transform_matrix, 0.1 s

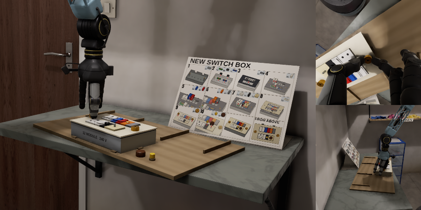R 637 -193 90, 2 1 -100, 72 69 2, 17, tips 0 -22 175, 30 97 175, 0 18 177, -30 99 175. Camera -355 -970 374, 86 46 -20, 48 -88 4
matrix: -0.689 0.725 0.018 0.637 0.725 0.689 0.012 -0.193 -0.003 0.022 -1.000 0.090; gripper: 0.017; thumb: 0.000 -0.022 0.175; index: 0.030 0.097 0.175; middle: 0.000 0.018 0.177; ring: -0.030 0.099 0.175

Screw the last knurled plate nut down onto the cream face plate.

matrix: -0.293 0.956 0.026 0.637 0.956 0.293 -0.004 -0.193 -0.012 0.024 -1.000 0.090; gripper: 0.002; thumb: 0.000 -0.012 0.171; index: 0.030 0.095 0.175; middle: 0.000 0.004 0.172; ring: -0.030 0.095 0.177
